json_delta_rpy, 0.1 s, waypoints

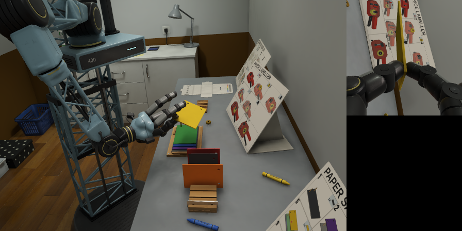R 518 47 188, 18 98 -4, 35 -2 94, 0, tips 0 -11 175, 30 95 176, 0 9 177, -30 95 176. Camera 1268 -627 704, -67 60 -44, 70 71 -9

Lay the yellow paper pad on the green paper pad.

{"arm": {"position": {"x": -53.6, "y": 50.0, "z": -54.3}, "rotation": {"roll": -3.3, "pitch": -14.1, "yaw": 12.0}, "thumb": {"thumb_x": 0.0, "thumb_y": 21.9, "thumb_z": -11.8}, "index": {"index_x": 0.0, "index_y": -0.4, "index_z": 0.2}, "middle": {"middle_x": 0.0, "middle_y": -34.8, "middle_z": -21.7}, "ring": {"ring_x": 0.0, "ring_y": -0.1, "ring_z": 0.1}}}
